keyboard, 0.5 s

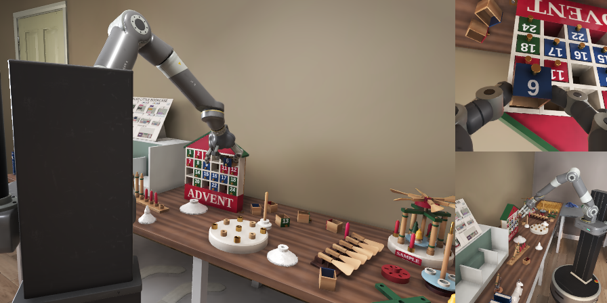R 17 245 1293, 26 75 60, -92 0 39, 37, tips 0 -32 175, 30 98 175, 0 28 177, -30 95 176. Base. Camera 517, 1 16 99, 100 -5 0

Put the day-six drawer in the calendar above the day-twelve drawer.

> d6 f1 w10 q2 x15
